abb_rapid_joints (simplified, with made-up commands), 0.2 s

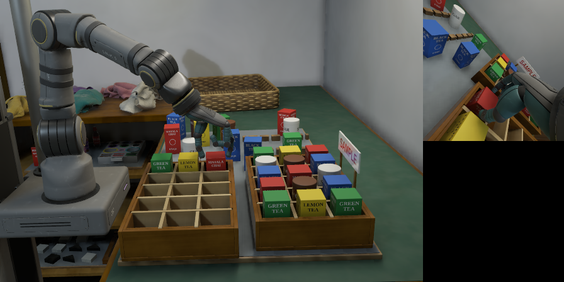R joints 81 0 50 111 30 41 -50, 452 -162 99, 0 0 -100, 100 0 0, 29, tips 13 11 104, 12 68 105, 5 36 62. Torso joints 382. Base. Camera 476 -1046 415, -3 95 -31, 100 2 -4
MoveAbsJ [81.3,-0.3,49.7,111.0,29.9,40.5,-49.7], v10, fine, tool0;
g_MoveTo 28.6;
Set_thumb [12.8,10.9,104.2];
Set_index [12.4,67.9,105.3];
Set_middle [5.3,36.3,62.2];
Set_torso [382.3];
Set_base [0.0,0.0,0.0];

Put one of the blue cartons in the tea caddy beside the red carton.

MoveAbsJ [80.2,-3.6,50.1,110.2,30.9,43.0,-47.3], v100, fine, tool0;
g_MoveTo 34.3;
Set_thumb [12.8,7.5,104.2];
Set_index [12.4,71.3,105.3];
Set_middle [5.3,36.4,61.5];
Set_base [0.0,0.1,0.0];
